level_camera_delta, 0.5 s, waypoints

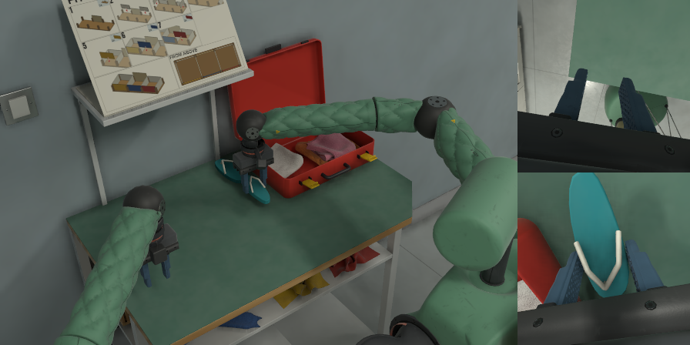R -50 1121 1505, 0 100 0, -87 0 -50, 48. L -270 1036 1050, 0 100 0, 83 0 56, 37. Camera 1978, -2 58 81, 100 3 0

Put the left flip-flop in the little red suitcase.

R546431504500530500496
